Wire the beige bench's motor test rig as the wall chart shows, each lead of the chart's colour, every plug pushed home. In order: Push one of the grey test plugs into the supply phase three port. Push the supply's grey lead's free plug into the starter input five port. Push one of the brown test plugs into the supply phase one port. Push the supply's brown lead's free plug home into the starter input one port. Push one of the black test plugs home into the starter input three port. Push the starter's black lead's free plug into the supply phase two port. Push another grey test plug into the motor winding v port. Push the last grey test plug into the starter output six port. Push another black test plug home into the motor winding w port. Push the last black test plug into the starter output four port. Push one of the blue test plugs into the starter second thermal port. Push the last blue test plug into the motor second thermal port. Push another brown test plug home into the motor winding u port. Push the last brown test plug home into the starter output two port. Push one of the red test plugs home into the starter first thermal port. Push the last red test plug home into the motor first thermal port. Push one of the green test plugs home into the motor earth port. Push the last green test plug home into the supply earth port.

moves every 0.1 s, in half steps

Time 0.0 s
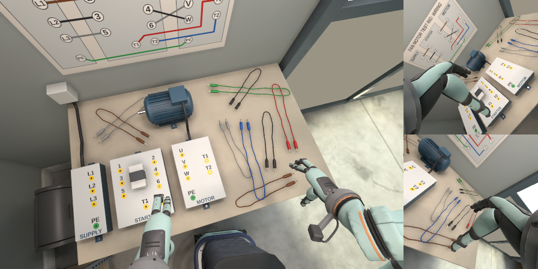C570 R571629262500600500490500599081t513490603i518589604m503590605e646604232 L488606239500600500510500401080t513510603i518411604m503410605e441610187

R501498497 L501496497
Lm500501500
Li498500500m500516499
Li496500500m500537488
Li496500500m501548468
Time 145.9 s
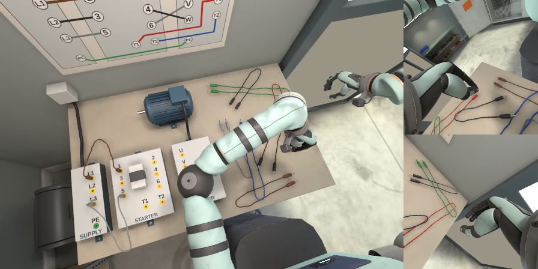C570 R618640340500600500473500596019t513524604i518555605m503555605e683592271 L581643290500599485400500503000t513465602i514458603m505462552e501624260

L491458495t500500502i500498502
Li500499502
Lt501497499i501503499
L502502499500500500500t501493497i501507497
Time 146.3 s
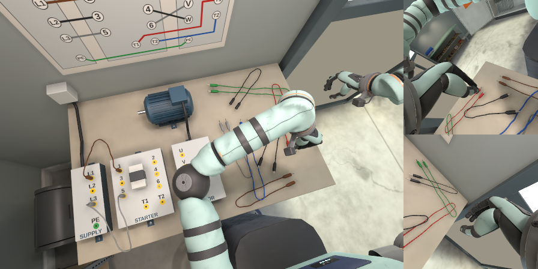C570 R618640340500600500473500596019t513524604i518555605m503555605e683592271 L580638290500600492400500502000t513466605i514456606m505463562e500621260

L507516501t500499498i500501498
L512530504t500507500i499493500
L518544506496502500500t500511501i499489501
L519556510489506500500i499490501
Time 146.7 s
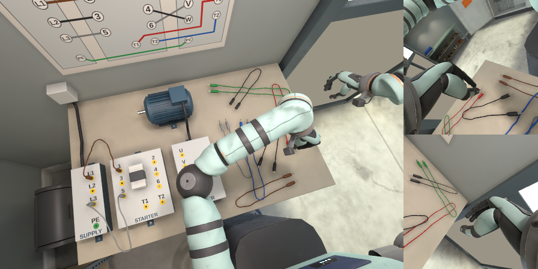C570 R618639340500600500473500596019t513524604i518555605m503555605e683592271 L583645291500600490400500503000t513470604i514451605m505463562e503625261

L520568511481510501500
L517578510473514502500
L513586510469516504500
L509588505467518505500
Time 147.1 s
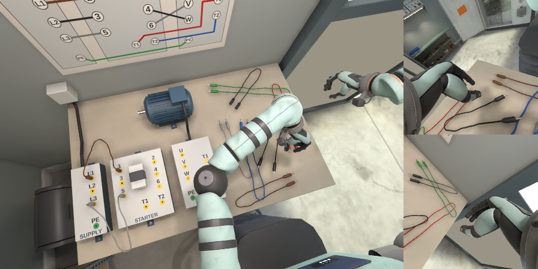C570 R618640340500600500473500596019t513524604i518555605m503555605e683592271 L587662294496596471401500513009t513476605i513445606m505463562e515633262

L506584500470516506500
L502576495476512505500
L498566486483510505500
L494552481490506502500e533510495
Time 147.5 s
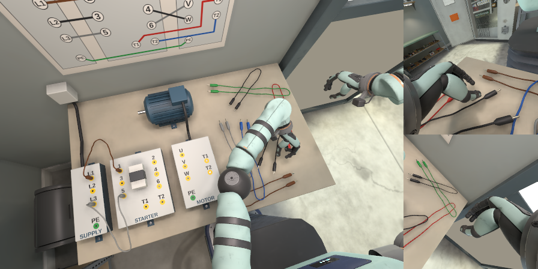C570 R618640340500600500473500596019t513524604i518555605m503555605e683592271 L588680292489587453403500524009t513476605i513445606m505463562e531638260

L492540481496502502500e505510496
L493530483e494518496
L495514489e497514497
L498500494
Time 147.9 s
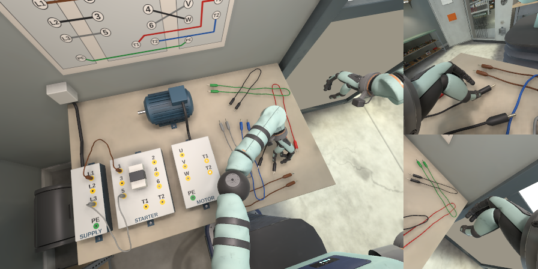C570 R617640340500600500473500596019t513524604i518555605m503555605e683592272 L587687290488586451403500525009t513476605i513445606m505463562e530641260

hold
hold
hold
L496508491
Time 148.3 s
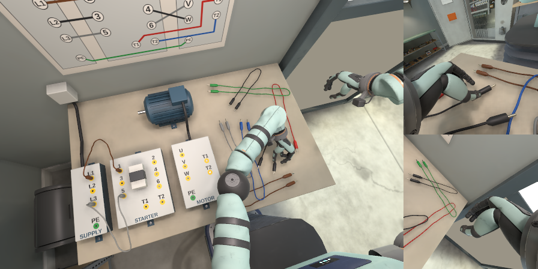C570 R618640340500600500473500596019t513524604i518555605m503555605e683592271 L587687290488586451403500525009t513476605i513445606m505463562e530641260

L496518484
L493518483
L495514487
L497512488
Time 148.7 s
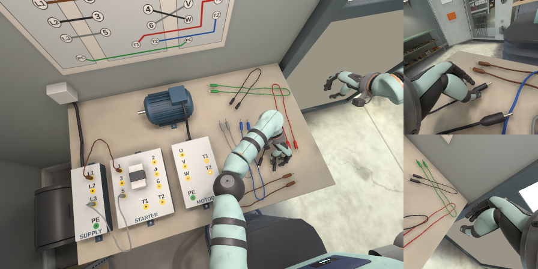C570 R617640340500600500473500596019t513524604i518555605m503555605e683592271 L586692287488586451403500525009t513476605i513445606m505463562e527644259

L498510490
hold
hold
Lt500494500i500505500
hold
